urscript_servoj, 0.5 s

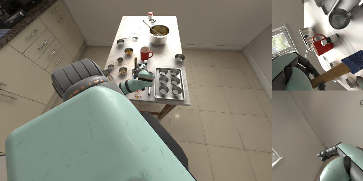R joints 121 51 -76 111 -152 79 -34, 495 53 1396, 50 83 -25, 85 -53 -8, 81, tips 13 -10 103, 18 89 104, 3 90 105. L joints -7 25 -18 135 -1 -130 40, 298 397 950, -21 86 -46, -97 -22 4, 6, tips 15 -25 91, 15 -50 92, 5 -37 55. Torso joints 306. Head 52 60. Camera 65 53 1416, 25 39 -89, 78 -62 -5
servoj([2.1197, 0.8965, -1.3217, 1.9420, -2.6461, 1.3758, -0.5996]) # right
rq_move(0) # right
set_thumb([0.013, -0.010, 0.103]) # right
set_index([0.018, 0.089, 0.104]) # right
set_middle([0.003, 0.090, 0.105]) # right
servoj([-0.1158, 0.4387, -0.3076, 2.3636, -0.0192, -2.2677, 0.7067]) # left
rq_move(237) # left
set_thumb([0.015, -0.025, 0.091]) # left
set_index([0.015, -0.050, 0.092]) # left
set_middle([0.005, -0.037, 0.055]) # left
set_torso([0.306])
set_head([0.9001, 1.0516])

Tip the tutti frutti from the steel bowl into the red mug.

servoj([2.1191, 0.8962, -1.3224, 1.9422, -2.6469, 1.3761, -0.5989]) # right
servoj([-0.2274, 0.7669, 0.0189, 2.3864, 0.4547, -1.7846, 0.5817]) # left
rq_move(255) # left
set_thumb([0.015, -0.030, 0.089]) # left
set_index([0.015, -0.047, 0.090]) # left
set_middle([0.005, -0.037, 0.054]) # left
set_head([0.8992, 1.0503])
